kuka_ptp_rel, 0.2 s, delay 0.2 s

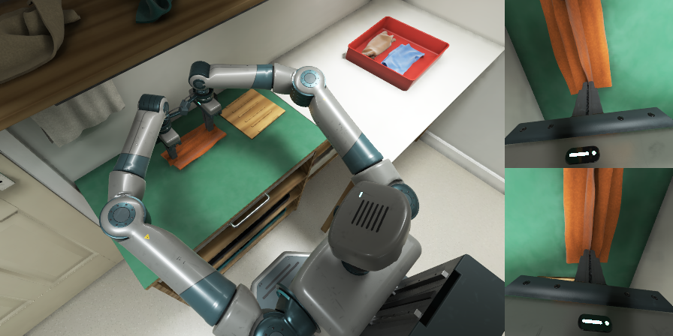R joints 107 14 -103 62 107 -89 -43, 748 -90 37, 3 0 -100, 100 -1 3, 3. L joints 102 17 -93 67 99 -94 -40, 734 93 36, 4 0 -100, -100 1 -4, 2. Torso joints 458. Base. Camera 101 275 903, 38 -36 -85, -68 -74 0

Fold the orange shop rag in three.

R: PTP_REL {A1 1.22, A2 0.45, A3 0.21, A4 1.37, A5 -1.52, A6 1.16, A7 1.21}
R: GRIP(5.7)
L: PTP_REL {A1 1.06, A2 0.74, A3 0.40, A4 1.74, A5 -1.64, A6 1.13, A7 0.95}
L: GRIP(2.8)
